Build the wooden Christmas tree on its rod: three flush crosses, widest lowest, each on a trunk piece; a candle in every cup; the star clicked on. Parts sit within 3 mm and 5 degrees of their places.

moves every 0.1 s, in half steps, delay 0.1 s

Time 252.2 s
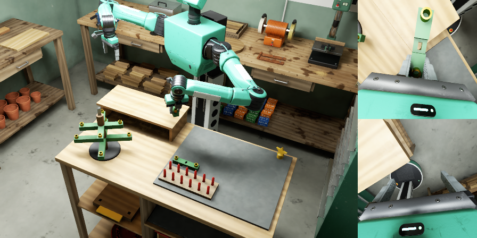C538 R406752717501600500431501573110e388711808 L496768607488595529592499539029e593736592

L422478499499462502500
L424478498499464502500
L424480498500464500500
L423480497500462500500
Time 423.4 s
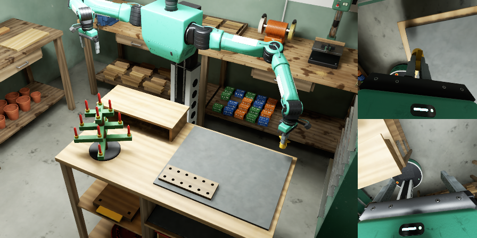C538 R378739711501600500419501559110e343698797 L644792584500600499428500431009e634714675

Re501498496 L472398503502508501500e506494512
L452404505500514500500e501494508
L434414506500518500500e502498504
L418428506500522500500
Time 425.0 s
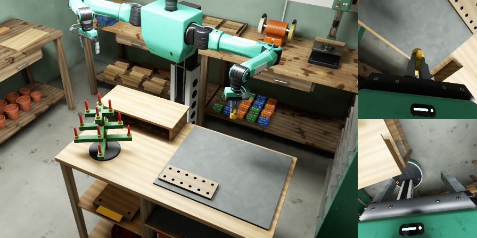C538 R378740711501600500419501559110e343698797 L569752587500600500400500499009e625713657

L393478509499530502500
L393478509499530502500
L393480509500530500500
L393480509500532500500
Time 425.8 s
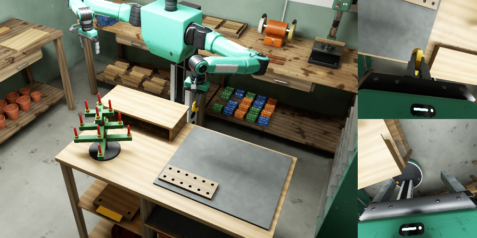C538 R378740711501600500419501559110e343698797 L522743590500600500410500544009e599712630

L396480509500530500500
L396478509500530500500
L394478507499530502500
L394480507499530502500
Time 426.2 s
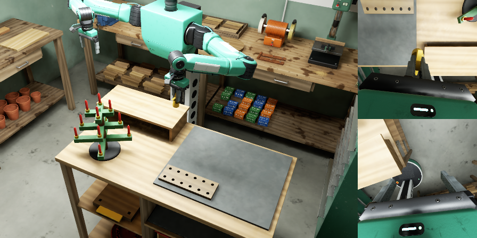C538 R378740711501600500419501559110e343698797 L499739591500600501423500563009e580710620

L393480509500532500500e401482467
L393480509500532500500e400468474
L394478507499530502500e403464481
L396478509499530502500e400468487
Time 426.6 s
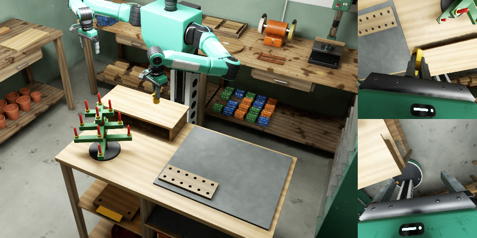C538 R377740711501600500419501559110e343698797 L475735592501600501440500580009e559704614

L396478509499530502500
L396480509499530502500e394472497
L394480507499530502500e395464506
L397480507499530502500e393468512
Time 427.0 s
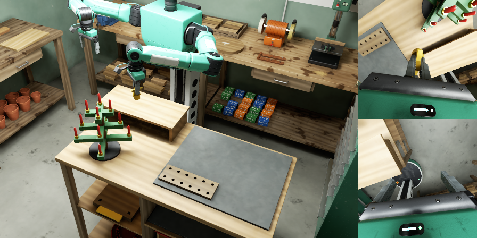C538 R377740711501600500419501559110e343698797 L451731593500600501460499592009e537697614

L397478507499530502500
L398478506499530502500
L405486506499528502500
L437508506499518502500
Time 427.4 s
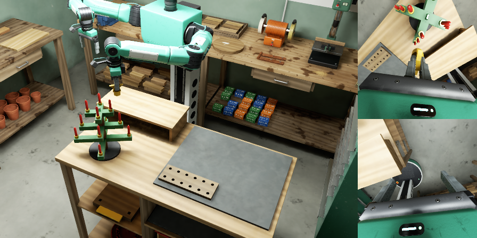C538 R377740711501600500419501559110e343698797 L428727594501600501482499598009e513693619

L470526502499510502500
L496522499
hold
hold
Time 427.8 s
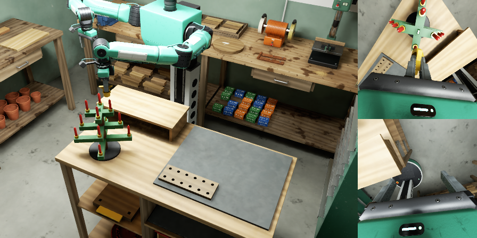C538 R377740711501600500419501559110e343698797 L421731595500600500488500599009e510695619

hold
hold
hold
L506500499
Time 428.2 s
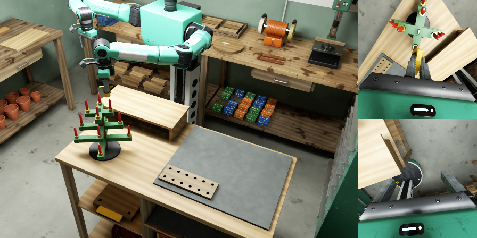C538 R377740712501600500419501559110e343698798 L421731595500600500488500599009e510695619

L507500498
L507498498
hold
hold
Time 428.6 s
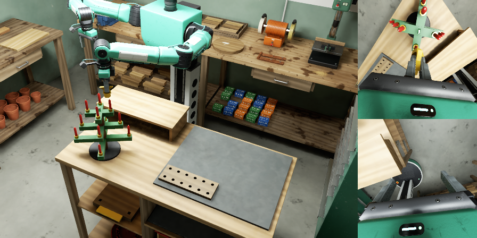C538 R377740711501600500419501559110e343698797 L422731594500600500488500599009e510695619

L483502499
L461506494500498500500
L451508494
L453512495497498500500
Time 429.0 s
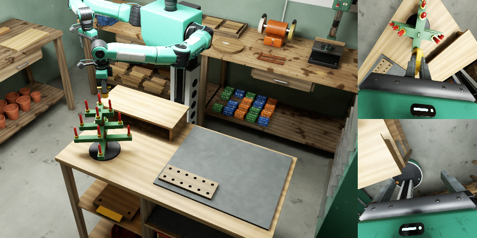C538 R377740711501600500419501559110e343698797 L416732593500600501487499599009e501695623

L467524497
L485536496499498502500
L500542497
L503544500
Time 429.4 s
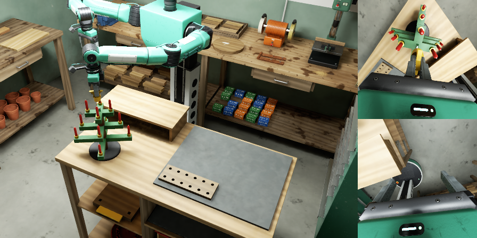C538 R377740712501600500419501559110e343698797 L409738592500600500486500599009e496699624

L504542501
L503536502
L503530502
L503522502
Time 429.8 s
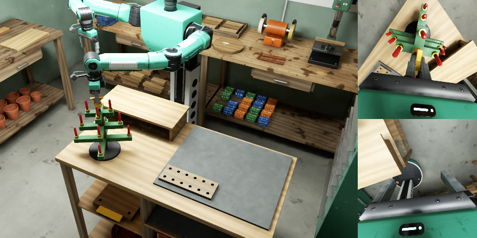C538 R377740711501600500419501559110e343698798 L409748592500600500486500599009e497703623

L504510501
hold
L502500501
hold
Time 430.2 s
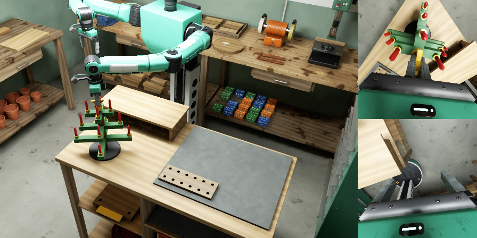C538 R377740711501600500419501559110e343698797 L410750592500600500486500599009e497704623

L502500501
L502508501
L502518501
L502520501
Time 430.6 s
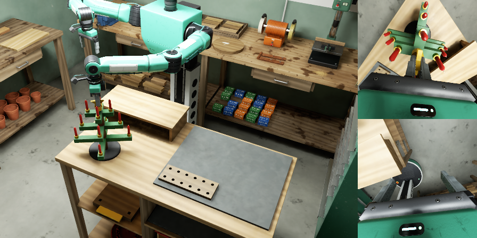C538 R377740712501600500419501559110e343698797 L410751592500600500486500599009e497705623

L502516501
L503518500
L503524500
L501530498
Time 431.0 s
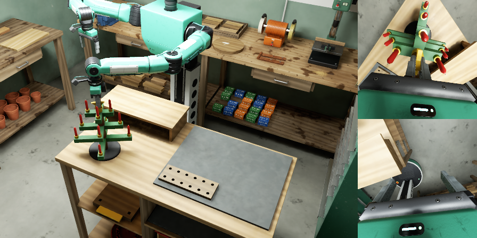C538 R378739712501600500419501559110e343698797 L410752593500600499486501599009e498706623

L500534500
L500536500
hold
hold
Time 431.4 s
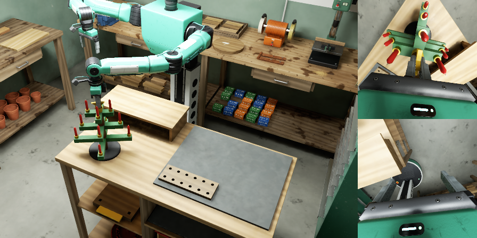C538 R378740712501600500419501559110e343698797 L410753593499600499486501599009e497706623

L501524498
L501512498
L501500498
L502490501
L503488500
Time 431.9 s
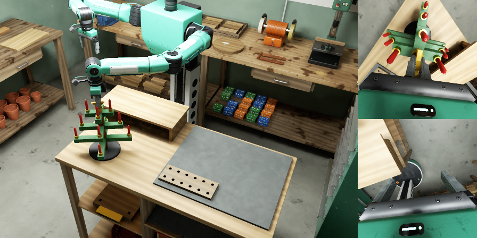C538 R377740711501600500419501559110e343699797 L409753593500600500486500599009e498706623

hold
hold
hold
hold
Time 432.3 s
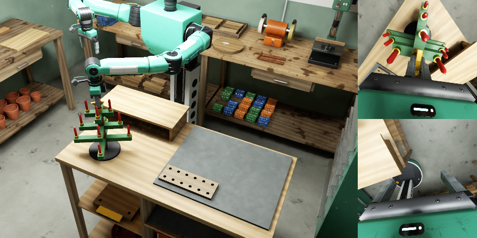C538 R377740711501600500419501559110e343698798 L409753593500600500486500599009e498706622

L503488500500500500522
hold
hold
hold
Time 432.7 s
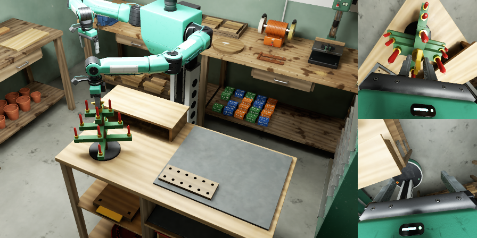C538 R377740712501600500419501559110e343698798 L409751592500600500486500599031e498705623

L504496501
L504474501
L504448501
L503432502
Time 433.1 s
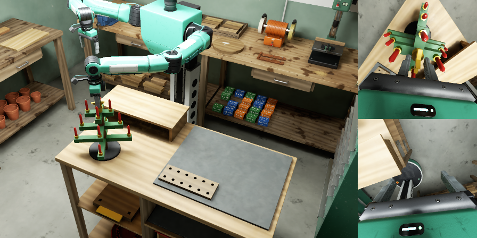C538 R377740711501600500419501559110e343698797 L409748592500600500486500599031e497702623

L508430506
L535444520
L565462537
L588478547
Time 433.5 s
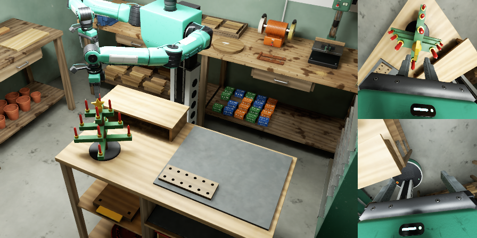C538 R377740712501600500419501559110e343698797 L415734597500600499486501599031e505697621

L597488555
L598494560
L595494561
L593494557
